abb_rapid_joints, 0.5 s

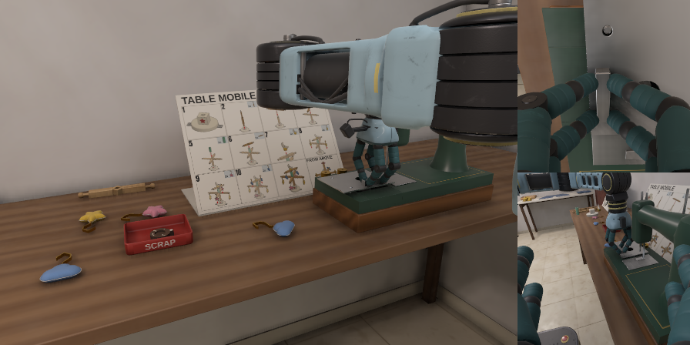R joints -7 44 38 102 -45 99 -147, 369 -337 265, 19 98 -7, 98 -20 -9, 112, tips 19 -66 131, 19 66 131, -19 66 131, -19 -66 131. L joints 88 19 -92 86 87 -87 -109, 489 30 97, 2 0 -100, 100 6 2, 5, tips 18 9 130, 19 -11 131, -19 -11 131, -19 10 131. Torso joints 614. Camera -162 516 370, 90 -31 -31, -33 -94 -2
T_ROB_R: MoveAbsJ [-7.3,44.3,38.5,101.7,-44.9,99.3,-147.5], vmax, fine, tool0;
T_ROB_R: g_MoveTo 111.7;
T_ROB_R: Set_thumb [18.6,-65.8,131.2];
T_ROB_R: Set_index [18.6,65.7,131.2];
T_ROB_R: Set_middle [-18.6,65.7,131.2];
T_ROB_R: Set_ring [-18.6,-65.7,131.2];
T_ROB_L: MoveAbsJ [88.1,19.1,-91.9,86.0,87.3,-87.1,-109.3], vmax, fine, tool0;
T_ROB_L: g_MoveTo 4.6;
T_ROB_L: Set_thumb [18.2,9.4,130.4];
T_ROB_L: Set_index [18.6,-11.4,130.7];
T_ROB_L: Set_middle [-18.6,-10.9,130.6];
T_ROB_L: Set_ring [-18.6,9.9,130.6];
Set_torso [614.4];

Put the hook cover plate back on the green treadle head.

T_ROB_L: MoveAbsJ [87.3,19.0,-92.3,85.8,86.6,-86.4,-109.4], vmax, fine, tool0;
T_ROB_L: g_MoveTo 0.0;
T_ROB_L: Set_thumb [18.2,0.4,126.4];
T_ROB_L: Set_index [18.6,1.2,123.1];
T_ROB_L: Set_middle [-18.6,1.6,123.1];
T_ROB_L: Set_ring [-18.6,-3.1,123.1];
